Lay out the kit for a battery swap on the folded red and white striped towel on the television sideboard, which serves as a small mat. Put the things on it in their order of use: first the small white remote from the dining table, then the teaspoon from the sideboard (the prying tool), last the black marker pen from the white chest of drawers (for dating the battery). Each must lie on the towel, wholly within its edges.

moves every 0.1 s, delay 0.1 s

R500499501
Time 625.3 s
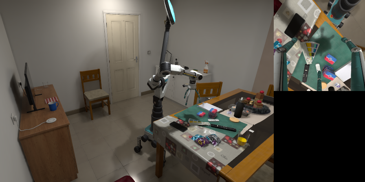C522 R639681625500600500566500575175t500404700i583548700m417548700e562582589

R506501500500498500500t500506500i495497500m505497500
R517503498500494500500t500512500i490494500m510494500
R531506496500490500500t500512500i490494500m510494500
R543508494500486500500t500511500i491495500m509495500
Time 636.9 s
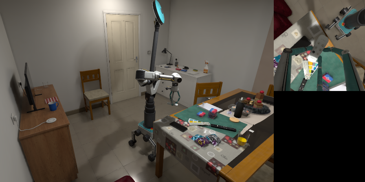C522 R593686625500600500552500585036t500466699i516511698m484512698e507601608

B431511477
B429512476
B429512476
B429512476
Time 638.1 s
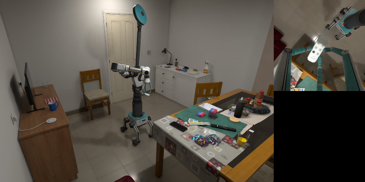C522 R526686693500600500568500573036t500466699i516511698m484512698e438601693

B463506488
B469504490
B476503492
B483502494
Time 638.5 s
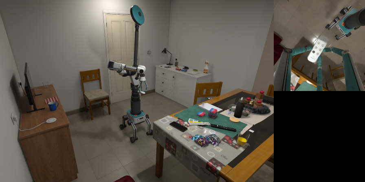C522 R514686708500600500571500570036t500466699i516511698m484512698e427601711

B490502496
R501499501 B497500498
B501496496
B503491491
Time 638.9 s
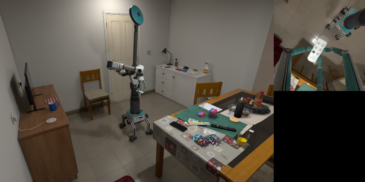C522 R511686713500600500572500569036t500466699i516511698m484512698e423601717

B503485485
B504479479
B505474473
B506469468
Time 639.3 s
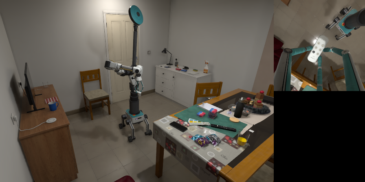C522 R501686708500600500575501566036t500466699i516511698m484512698e413601716

B506464463
B507459458
B507455453
B508451448
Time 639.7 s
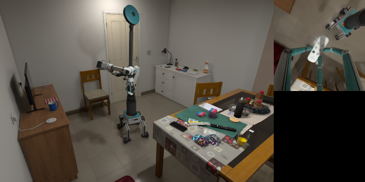C522 R475686698500600500582500558036t500466699i516511698m484512698e388601716

B508447444
B509443441
B509439438
B510436434
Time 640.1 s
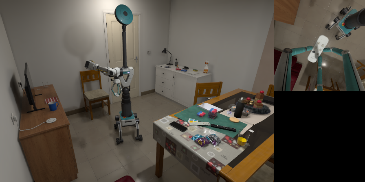C522 R434686688500600500590500543036t500466699i516511698m484512698e351601721

B510434431
B510432429
B509429427
B510428426
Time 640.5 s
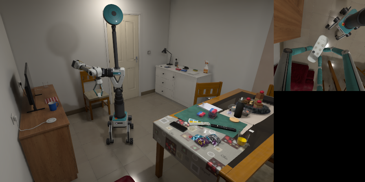C522 R381686686500600500597500524036t500466699i516511698m484512698e306601735

B510427425
B510427424
B510426423
B510426424
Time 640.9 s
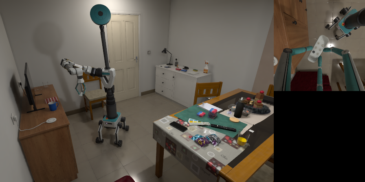C522 R323686697500600500600500501036t500466699i516511698m484512698e262601761

B510427425
B510429426
B510430427
B509432429
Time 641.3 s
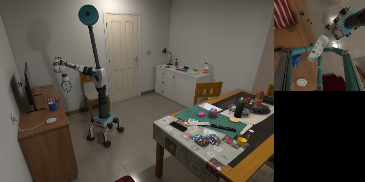C522 R269686720500600500598500478036t500466699i516511698m484512698e225601796

B509434432
B509437435
B509440438
B508444441
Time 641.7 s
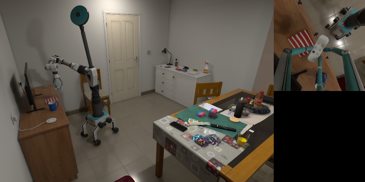C522 R227686752500600500591500459036t500466699i516511698m484512698e199601835

B508447445
B508451449
B508456454
B507461459
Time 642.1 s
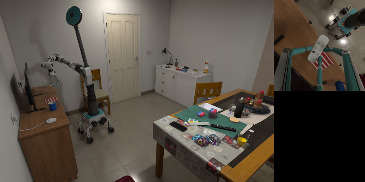C522 R197686783500600500583500444036t500466699i516511698m484512698e184601870

B506465464
B505470469
B504476474
B503481480
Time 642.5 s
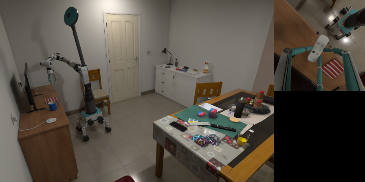C522 R181686807500600500576500435036t500466699i516511698m484512698e178601894

B503486485
B502492491
hold
hold
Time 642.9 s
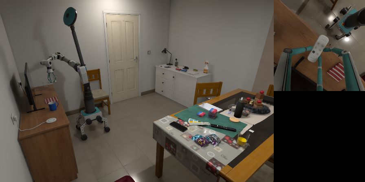C522 R175686818500600500573500431036t500466699i516511698m484512698e176600904

hold
hold
hold
R501499500
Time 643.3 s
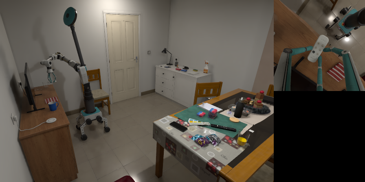C522 R175686817500600500573501431036t500466699i516511698m484512698e176601904

R505502491500501500500
R509505479
R514510465500503500500
R517513455500503500500
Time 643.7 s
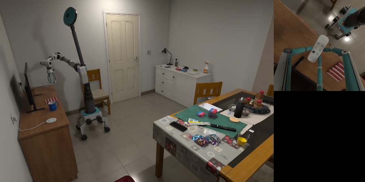C522 R176687815500600500572500431036t500466699i516511698m484512698e175600902

R520515449500504500500
R522516445499504500500e496498444
R522516444499505500500e499499442
R522516444499505500500
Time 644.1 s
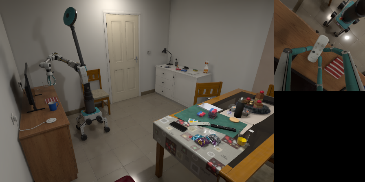C522 R182692798500600501569500428036t500466699i516511698m484512698e173599884

R522517443499505500500
R522517443499504500500
R522517443499504500500
R522516444499504501500
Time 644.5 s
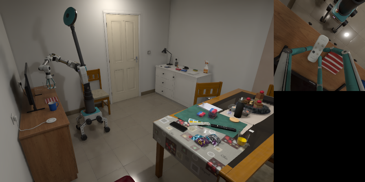C522 R189698779500600501565500424036t500466699i516511698m484512698e174600862

R522516444499505501500
R522517443499505500500
R522517443499504500500
R522517444499504500500
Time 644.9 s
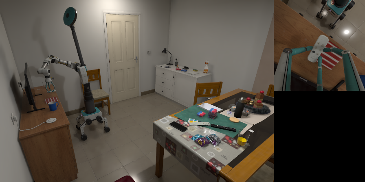C522 R196704759500600500561500421036t500466699i516511698m484512698e179604842

R522517444499504501500
R522518445499505501500
R520522450499504500500
R517524457499504500500
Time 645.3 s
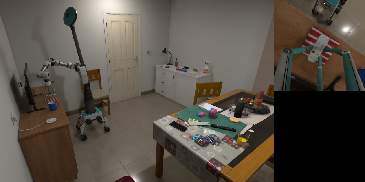C522 R203711740500600501557501418036t500466699i516511698m484512698e187612823

R511524472
R506522486
R503518495
R502513499
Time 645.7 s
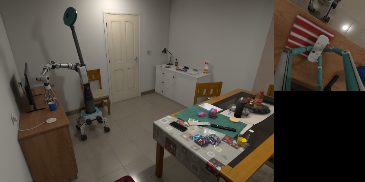C522 R207719728500600501554500416036t500466699i516511698m484512698e193620813

R501507500
hold
hold
R501501501t500509498i501495499m499495499
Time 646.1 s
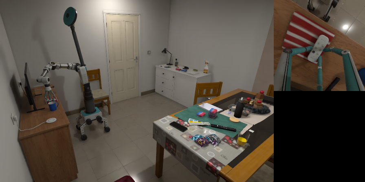C522 R208722728500600500554500416036t500466699i516511698m484512698e193622812

Rt500499500i500499500m500499500
Ri501500500m499500500
Rt500498500i502500500m498500500
Rt500498500i503500500m497500500
Rt500497500i504501500m496501500
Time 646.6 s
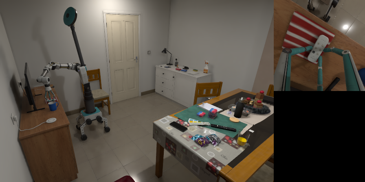C522 R208722728500600500554500416039t500465699i517513698m483513698e193622812

Rt500490501i515506501m485506501
Rt500489501i518508501m482507501
Rt500488501i512505501m488505501
Rt500492501
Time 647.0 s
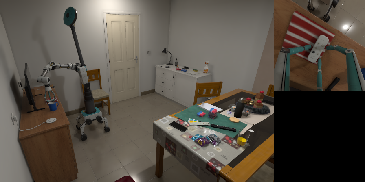C522 R208722728500600500554500416066t500457699i532519699m467519699e193622812

R500498500t500494501i500500501m500500501
R500492500
R500484501
R501473501t500503500
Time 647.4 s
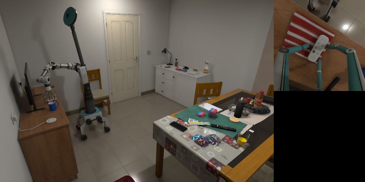C522 R207721728500600500554500416073t500451700i534520699m466520700e193622812

R498465507t500507499e499478510
R490458516t500508499e492473518
R480461530t500507500
R472471542t500504500
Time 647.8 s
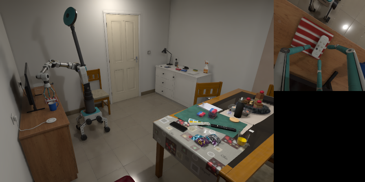C522 R205710731500600500554500416068t500458699i534520700m466520700e192614815

R466483550
R464490553
R464494554
R464495554
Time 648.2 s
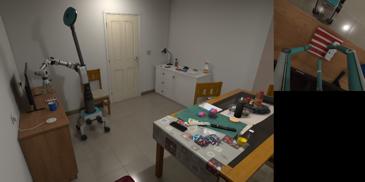C522 R194704747500600499554499416066t500461699i534520700m466520700e183607831

R464495553
R464494553
R464494553
R464495554501499500500e487498552
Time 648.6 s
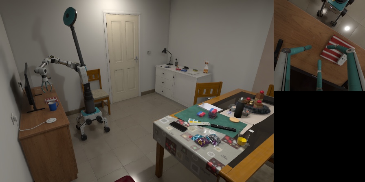C522 R180702766500600499554499416066t500461699i534520700m466520700e175605850

R464495553
R464494553501498500500
R464495553501497500500
R464495554501496500500
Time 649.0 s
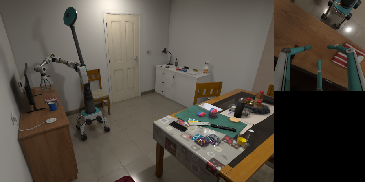C522 R168701785500600499555499417066t500461699i534520700m466520700e171604869

R464495553501496501500
R464494553501497501500
R465494553501497500500e498519550
R464494553500497500500
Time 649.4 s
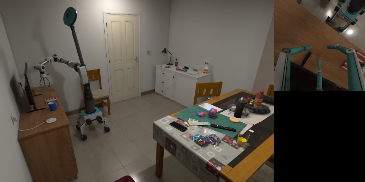C522 R155699803500600499559500419066t500461699i534520700m466520700e170606887

R464495554500497500500
R464494553501497501500
R463494552501496501500
R460495550
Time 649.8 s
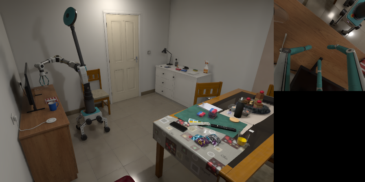C522 R142698822500600499562499421066t500461699i534520700m466520700e170613904

R456496546501497500500e505510523
R451497539501497500500e501513513
R446498531501496501500e496516502
R442500523501496501500e491516489
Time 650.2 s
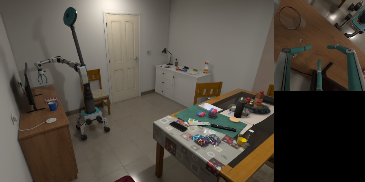C522 R126697837500600499565499424066t500461699i534520700m466520700e172616913

R441500517500497501500e489510478
R445500512500497501500e488509473
R453500508e488508472
R462500506500498501500
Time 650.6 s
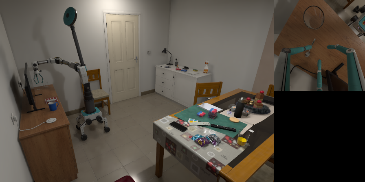C522 R105697843501600499568499427066t500461699i534520700m466520700e169620908

R474499504
R487498502
hold
hold
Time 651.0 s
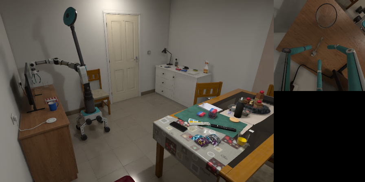C522 R096698845501600499569499428066t500461699i534520700m466520700e167622901

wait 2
Rt500497501i502501501m498501501
Rt500483503i514508503m486508503
Rt500467503i532518503m468518503
Rt500452500i538522500m462522500
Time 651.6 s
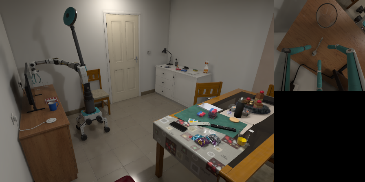C522 R096697845500600499569499427075t500455701i538522701m462522701e167622901

Rt500465498i535520497m465520497
Rt500478496i520511496
Rt500492498m491505498
Ri502501499
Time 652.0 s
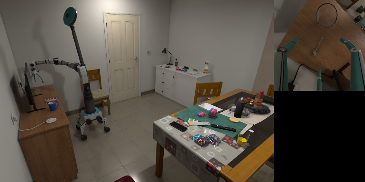C522 R096697845500600499569499427174t500408700i582547700m418547700e167622901

hold
R500503498t500507500i495497500m505497500
R497512495501499501500t500512500i490494500m510494500
R493524490t500512500i490494500m509495500
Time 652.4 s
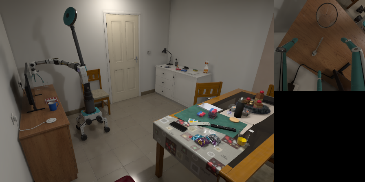C522 R096698844500600499569499427172t500408700i580546700m420546700e167622901

R490534486501498500500t500512500i490494500m509495499
R490541485500498500500t500512500i490494500m509495499
R492543488500498501500t500511500i490494500m509495500
R496540493500498501500t500511500i490494500m510494500
